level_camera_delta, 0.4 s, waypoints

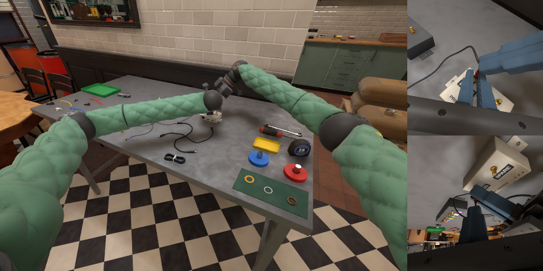R 33 378 825, -67 74 -2, 20 15 -97, 0. L 23 418 819, -6 58 82, 100 0 7, 7. Camera 465, 0 59 81, 100 0 0

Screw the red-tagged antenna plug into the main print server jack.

R500499500 L498500501500564500493
